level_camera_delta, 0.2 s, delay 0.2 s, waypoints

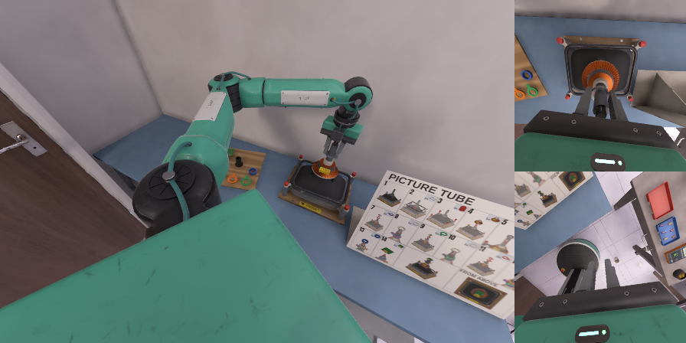R 492 303 -124, 1 100 0, 65 0 -76, 18. L 268 407 473, 0 100 0, 80 0 -60, 31. Base. Head 59 47. Camera 642, 0 73 68, 100 0 0

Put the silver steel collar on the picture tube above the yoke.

R500500500500501500500 L499516501500500499469 B500500500 E499500
